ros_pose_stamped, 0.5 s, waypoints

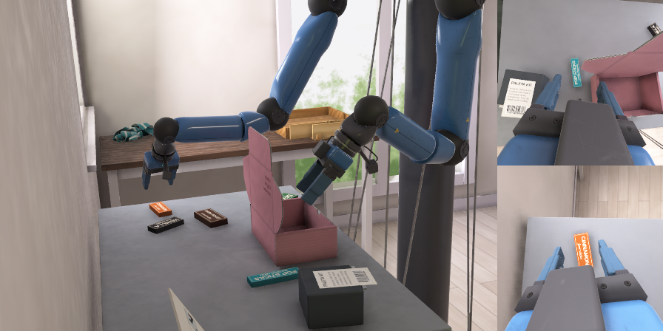R 529 -507 100, -12 -57 -82, -98 21 0, 68. L 512 131 205, 52 -38 -76, -59 -81 0, 70. Base. Camera 1384 1047 622, -59 -76 -27, -78 62 -5
right_pose: {position: {x: 0.5288, y: -0.5068, z: 0.0995}, orientation: {x: 0.599, y: -0.741, z: 0.191, w: 0.237}}
right_gripper: {position: 0.0680}
left_pose: {position: {x: 0.5117, y: 0.1309, z: 0.2054}, orientation: {x: 0.893, y: -0.290, z: 0.327, w: 0.106}}
left_gripper: {position: 0.0700}
base: {forward: 0.0000, left: 0.0000, turn_left: 0.000}

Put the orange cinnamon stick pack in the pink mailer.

right_pose: {position: {x: 0.5229, y: -0.5378, z: 0.0251}, orientation: {x: 0.600, y: -0.741, z: 0.191, w: 0.232}}
left_pose: {position: {x: 0.5115, y: 0.1312, z: 0.2055}, orientation: {x: 0.893, y: -0.290, z: 0.328, w: 0.106}}
